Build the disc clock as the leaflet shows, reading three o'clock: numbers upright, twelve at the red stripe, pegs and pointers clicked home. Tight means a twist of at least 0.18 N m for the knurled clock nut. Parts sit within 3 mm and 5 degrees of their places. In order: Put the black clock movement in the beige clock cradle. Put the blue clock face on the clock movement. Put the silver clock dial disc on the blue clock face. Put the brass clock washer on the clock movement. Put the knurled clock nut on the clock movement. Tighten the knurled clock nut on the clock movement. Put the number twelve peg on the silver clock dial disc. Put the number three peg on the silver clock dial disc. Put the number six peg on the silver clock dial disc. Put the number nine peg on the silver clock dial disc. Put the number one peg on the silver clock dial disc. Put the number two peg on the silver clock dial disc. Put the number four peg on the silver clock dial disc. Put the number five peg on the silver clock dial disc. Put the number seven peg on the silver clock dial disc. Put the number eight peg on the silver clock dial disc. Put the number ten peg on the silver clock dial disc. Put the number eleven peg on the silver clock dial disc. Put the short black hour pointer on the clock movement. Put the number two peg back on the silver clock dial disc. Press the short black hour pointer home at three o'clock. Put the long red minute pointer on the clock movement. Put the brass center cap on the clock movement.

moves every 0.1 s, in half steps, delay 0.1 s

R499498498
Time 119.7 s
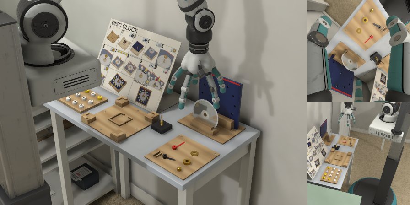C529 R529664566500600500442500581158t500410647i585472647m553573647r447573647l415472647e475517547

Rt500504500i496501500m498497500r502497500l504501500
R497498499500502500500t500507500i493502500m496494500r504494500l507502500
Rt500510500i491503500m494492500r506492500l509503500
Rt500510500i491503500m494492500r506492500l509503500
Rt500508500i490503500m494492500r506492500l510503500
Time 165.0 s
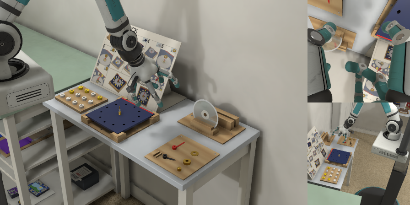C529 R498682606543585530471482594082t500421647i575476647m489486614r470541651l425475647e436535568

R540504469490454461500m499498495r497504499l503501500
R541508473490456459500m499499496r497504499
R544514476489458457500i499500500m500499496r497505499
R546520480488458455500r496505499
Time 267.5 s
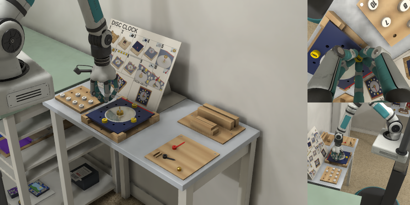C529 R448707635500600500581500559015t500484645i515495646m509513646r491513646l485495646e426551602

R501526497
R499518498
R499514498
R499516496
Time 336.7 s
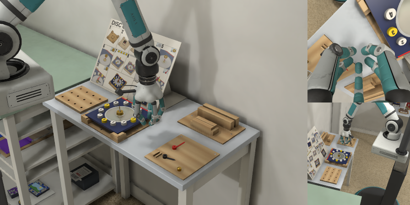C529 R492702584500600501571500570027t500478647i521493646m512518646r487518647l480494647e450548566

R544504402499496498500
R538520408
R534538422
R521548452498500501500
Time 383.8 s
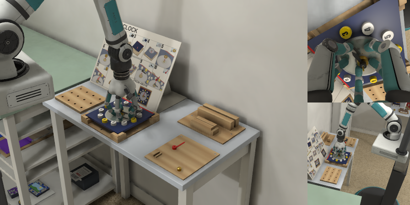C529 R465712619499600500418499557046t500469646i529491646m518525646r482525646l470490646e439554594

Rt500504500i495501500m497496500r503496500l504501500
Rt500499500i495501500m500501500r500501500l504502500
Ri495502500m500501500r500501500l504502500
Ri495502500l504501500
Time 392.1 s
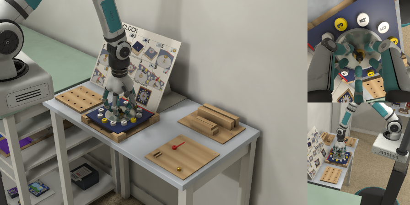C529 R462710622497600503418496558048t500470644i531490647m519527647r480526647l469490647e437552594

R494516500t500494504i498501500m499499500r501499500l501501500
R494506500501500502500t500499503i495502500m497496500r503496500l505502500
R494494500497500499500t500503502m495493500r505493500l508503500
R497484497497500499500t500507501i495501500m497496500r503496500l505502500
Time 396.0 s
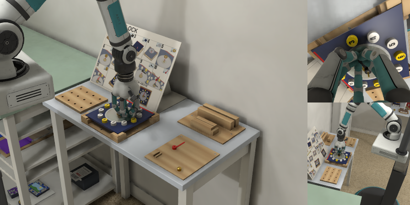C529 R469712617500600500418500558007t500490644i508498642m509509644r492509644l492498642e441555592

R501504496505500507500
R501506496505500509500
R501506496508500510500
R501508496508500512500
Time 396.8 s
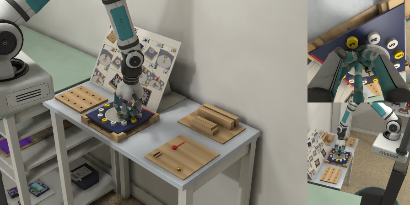C529 R469713616486599510419483557007t500492642i508499642m509510645r492509645l492499642e447557587

R499508498509500514500m487486488
hold
hold
hold
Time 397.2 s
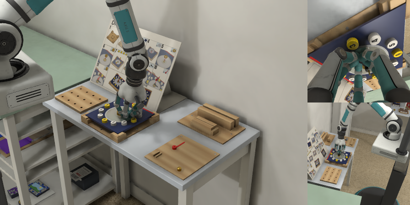C529 R469713616481597513420477556007t500492642i508500642m509511645r492510645l492499642e449558586

R496504499496500495500t500504498i493501496m493492494r507491494l507501496
R494502500492500490500t500501500i499500500m500499500r500499500l501500500
R496500499491500486500t500499500i501500500m500501500r500501500l499500500
R496500499491500486500r500501500
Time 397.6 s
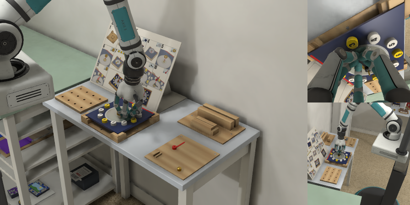C529 R469712616488599509419485557010t500491643i509499643m510512646r490511646l490499643e446556588

R496500499488500485500t500500499i500500499m500500499r500500499l500500499
R496498499488500485500t500500498i501500499m500501499r500500499l499500499
R496496499492500488500t500496499i504499500m502504499r498504499l496499500
R497492499495500491500t500490501i510496502m504507500r495509500l490496502
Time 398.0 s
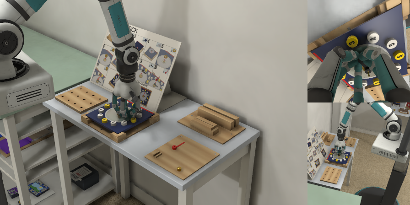C529 R469712616498600501418497558015t500488642i511499642m511514645r489512645l489498642e442554591

R500482500t500485503i515494503m507511501r492514500l486494503
R500472500t500484503i516493503m507511501r492513501l484493503
R499466498t500487502i513494502m506509501r494509501l487495502
R499464498r497504501
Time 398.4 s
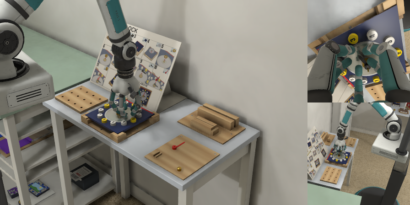C529 R469707617500600500418500558046t500470646i527492645m518525646r481526646l473491646e439550590

R499470498t500496501i505498501l495498501
R499478498
hold
R501496497
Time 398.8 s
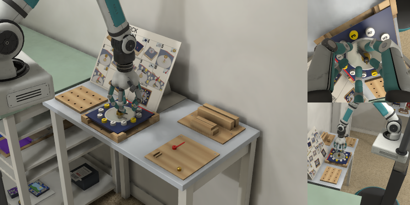C529 R469702617500600500418500558052t500466647i532490646m520527646r480528646l468490646e437547588

hold
hold
R496498499500540500500
R492498503500582500500
R492498503500598500500
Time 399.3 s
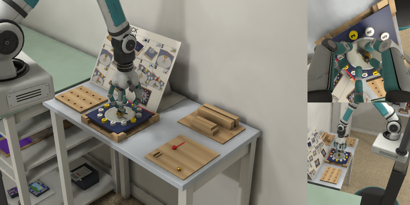C529 R468702617500600500432500573052t500466647i532490646m520528646r480528646l468489646e436547589

R494498502500602500500
R494498502500602500500
R494498500500602500500
R494498500500602500500
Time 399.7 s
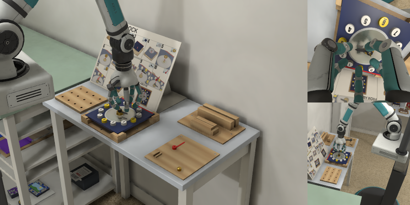C529 R467702618500600500492500600052t500466647i532490646m520528646r480528646l468489646e436547589

R494498502500602500500
R496498501500602500500
R496498499500602500500
R496498499500602500500
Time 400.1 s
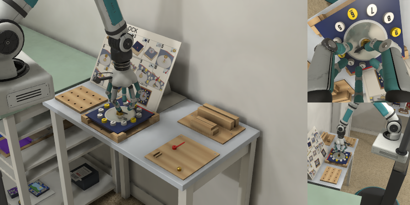C529 R466702619500600500570500571052t500466647i532490646m520528646r480528646l468489646e435547590

R494498500502602499500
R494498502502602499500
R494498502500602500500
R494498502500600500500
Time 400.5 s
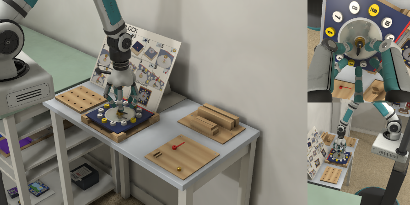C529 R465702619500600500599500512052t500466647i532490646m520528646r480528646l468489646e435546590

R492498501500596500500
R494504500501576502500
R497514499504538505500
R499524498506510506500
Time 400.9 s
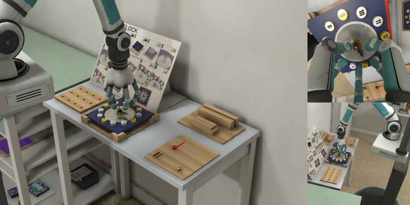C529 R464703620499600500583501444052t500466647i532490646m520528646r480528646l468489646e435548591

R501526497504500505500
R501526497
R499524498503498501500
R499520496
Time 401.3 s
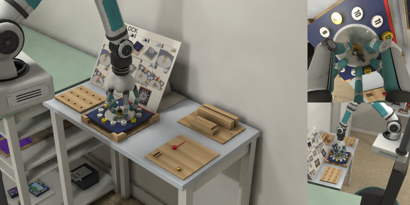C529 R464709620496600502582505443052t500466647i532490646m520528646r480528646l468489646e439552593

R499512498
R499508498
hold
hold
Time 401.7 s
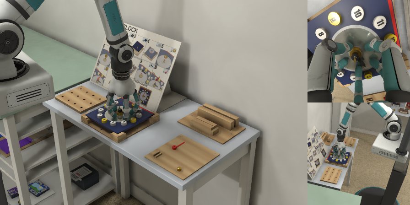C529 R464712620496600503582505443051t500466647i532490646m520527646r480527646l468489646e440554593

R499504498t500501500i499500500m500500501l501500500
Rt500505500i496501500m498497501r502497501l504502500
Rm498497501
R497506497t500503500i496501500m497497500r503498500l505502500
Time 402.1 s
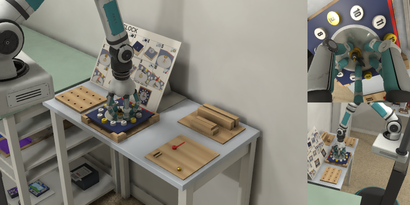C529 R464712620496600503582505443047t500468647i529490646m519525647r481525646l470491647e440554593

R497506497t500500499i496501500m497496500r503497500l505501500
Ri496502500m497496500r503497500l505501500
Ri496502500l505501500
Ri496502500m498497501r502497501l505502500
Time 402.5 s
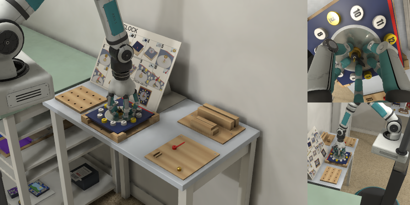C529 R464712620496600503582505443041t500468646i525492646m516521646r484522646l476492647e440554593

Ri495501500m498497501r502498501l505502500
Rt500500501i495501500m498497501r502498501l505502500
Rt500500501i495501500m498497501r502497501l505502500
Rt500501500i495502500m498497501r502497501l505502500
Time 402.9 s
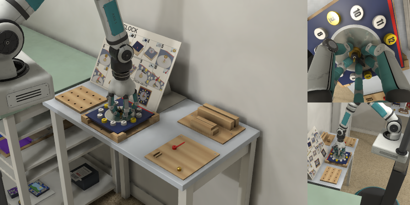C529 R464712620496600503582505443036t500467647i520493647m513517646r486519646l481494647e440554593

Rt500500499i495502500m497497500r502497500l501500499
Ri495502500m497496500r503496500l500500499
Ri500500499m497496500r502496500
Rm498496500r500501500
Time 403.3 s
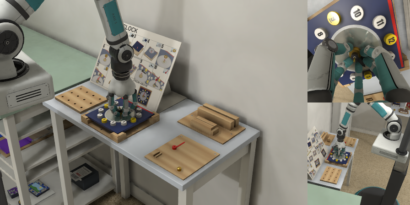C529 R464712620496600503582505443030t500467646i516495647m510514646r488515646l481494647e440554593

Rt500503499i494502497m498497498r503497498l506501498
Rt500512496i482506491m491488491r510488492l517505491
Rt500520491i473509482m485481483r516479483l526508482
Rt500521490i470508478m483479480r517478481l528508480
Rm484483483r517483483l529505480
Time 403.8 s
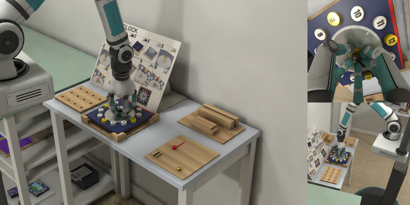C529 R464712620496600503582505443019t500472645i515498646m508508643r490508643l483498645e440554593

R501500496t500517491i470505479m484484484r518486485l529503480
Ri470504479l529502481
Rm484485484r518487485
R499504496
R499506496501500504500i469503478r519487485l529501480
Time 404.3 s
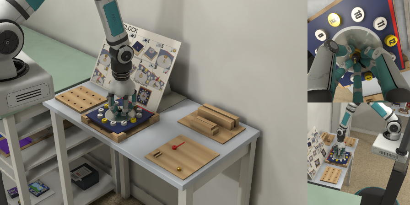C529 R464712620496600504582506443018t500472645i515498645m508507643r490508643l483498645e440554593

R499510496r519488485l530500480
R499512496501500504500m483486485
Ri471506479m485483483r516483483l528505481
R499514496
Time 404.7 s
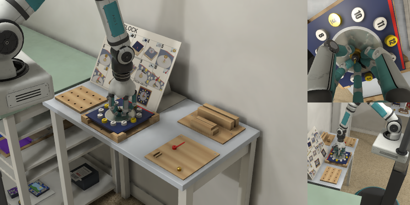C529 R464712620494600506582508443018t500473645i515499645m508507643r490508643l483498645e441555593

hold
hold
R499514496495500498500
R499514496493500492500
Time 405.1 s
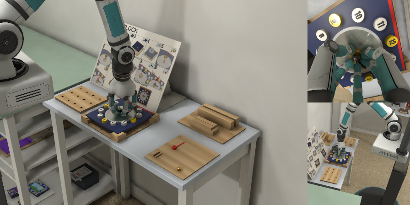C529 R464712621494600504582507443017t500473644i515499645m508507643r490508643l483499645e440555593

R497514497492500490500
R497512497490500489500
R497512497490500489500
R497512497492500488500
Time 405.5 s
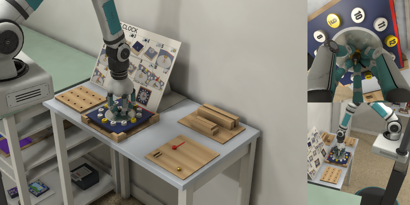C529 R463712621502600499582497443017t500474644i515499645m507508643r489507643l483499645e437554596

R498512494490500489500
R499512496490500489500
R499514496490502489500
R499512496492502490500
